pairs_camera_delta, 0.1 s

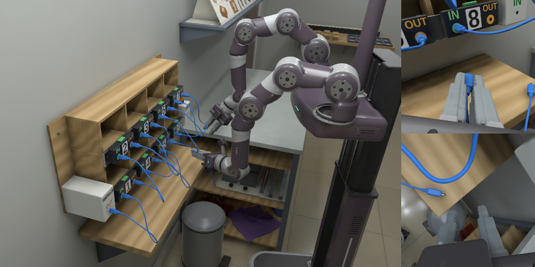R 38 -17 1679, -59 71 40, -59 -71 38, 28. L -15 84 1513, -72 -24 65, 67 0 74, 12. Base. Camera 902, 3 -87 -48

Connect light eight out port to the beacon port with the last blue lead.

R: position x=+1 y=+23 z=-16 rotation rx=-6.8 ry=+22.8 rz=+15.2 | L: position x=-5 y=+5 z=-9 rotation rx=+1.8 ry=+1.2 rz=-1.2 grip=-12 | base forward=+0 left=+0 turn_left=+0.0
